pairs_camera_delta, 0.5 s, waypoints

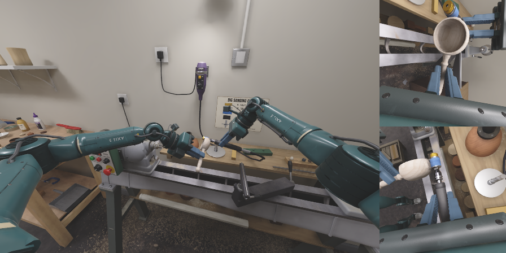R 148 73 576, -50 70 51, 30 -41 86, 20. L 42 117 509, 80 48 35, 58 -47 -67, 11. Base. Head 18 26. Camera 510, 0 -90 -43

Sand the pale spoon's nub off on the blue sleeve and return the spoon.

R: position x=+0 y=+1 z=-1 rotation rx=+0.0 ry=-0.2 rz=-0.3 grip=-20 | L: position x=+14 y=+0 z=-5 rotation rx=-1.7 ry=-8.8 rz=-5.3 grip=-11 | base forward=+0 left=+0 turn_left=+0.0
